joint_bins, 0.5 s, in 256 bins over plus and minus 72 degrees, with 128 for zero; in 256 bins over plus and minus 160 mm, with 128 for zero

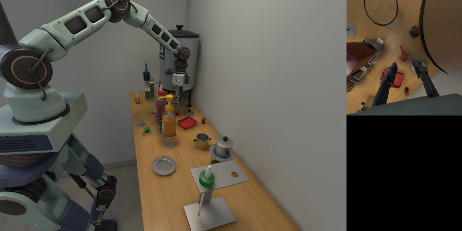R joints -48 58 -24 72 25 54 45, 536 347 87, 0 0 -100, 44 90 0, 49. Torso joints 409. Base. Camera 380 -491 510, 13 85 -52, 99 -13 4

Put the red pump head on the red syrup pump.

127 131 128 127 128 126 129 82 128 128 128 128
